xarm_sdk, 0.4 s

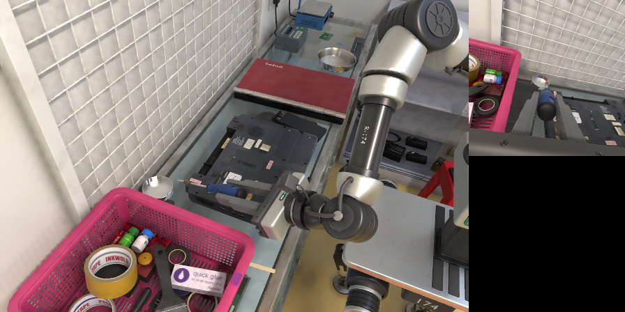R 562 358 137, 88 -22 -42, -16 -97 18, 31. Camera 363 818 724, 27 -67 -69, -91 -41 3
arm.set_servo_cartesian([562.1, 358.4, 136.6, 157.5, -62.8, 11.2])
arm.set_gripper_position(203)

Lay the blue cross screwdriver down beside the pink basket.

arm.set_servo_cartesian([506.0, 379.5, 62.6, 174.8, -81.1, 2.1])
arm.set_gripper_position(3)
